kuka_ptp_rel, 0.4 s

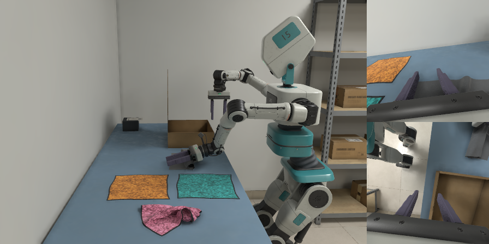R joints 125 60 -109 115 -70 94 -40, 389 -275 167, 0 0 -100, 100 4 0, 61. L joints 95 4 -141 88 -164 75 139, 672 99 24, 96 13 -26, 13 -99 0, 57. Torso joints 303. Base. Camera 587 1659 611, 1 -97 -24, -100 -1 0

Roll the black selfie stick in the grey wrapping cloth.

L: PTP_REL {A1 4.02, A2 0.76, A3 0.27, A4 10.76, A5 0.70, A6 6.13, A7 1.46}
